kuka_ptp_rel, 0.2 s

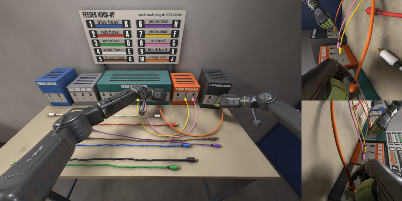R joints 69 58 -71 57 129 -48 -125, 654 -420 58, 74 -8 -67, 10 99 -1, 6, tips 15 35 124, 17 66 126, 7 45 62, -10 43 56, -22 42 51. L joints 75 11 -76 57 77 -34 -68, 695 -46 63, 73 -3 -69, 5 100 1, 8, tips 18 -32 124, 16 -65 125, 7 -45 63, -10 -43 55, -22 -42 51. Torso joints 394. Base. Camera 110 -2 516, 79 1 -62, 1 -100 0

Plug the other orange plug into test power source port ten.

R: PTP_REL {A1 0.92, A2 1.71, A3 -0.07, A4 2.71, A5 -0.97, A6 -0.03, A7 2.16}
R: GRIP(17.7)
R: SET_thumb({thumb_x -0.1, thumb_y -9.8, thumb_z 0.1})
R: SET_index({index_x -0.2, index_y 2.2, index_z -0.4})
R: SET_middle({middle_x 0.0, middle_y -1.5, middle_z 6.1})
R: SET_ring({ring_x 0.1, ring_y -1.8, ring_z 4.2})
R: SET_little({little_x -0.4, little_y -0.8, little_z 3.2})
L: PTP_REL {A1 1.35, A2 1.49, A3 -0.32, A4 3.85, A5 -2.58, A6 -1.27, A7 4.64}
L: GRIP(16.5)
L: SET_thumb({thumb_x -2.0, thumb_y 5.5, thumb_z 0.1})
L: SET_index({index_x -0.8, index_y -3.1, index_z 0.0})
L: SET_middle({middle_x 0.0, middle_y 1.6, middle_z 6.0})
L: SET_ring({ring_x 0.1, ring_y 1.7, ring_z 3.8})
L: SET_little({little_x 0.2, little_y 1.0, little_z 3.4})
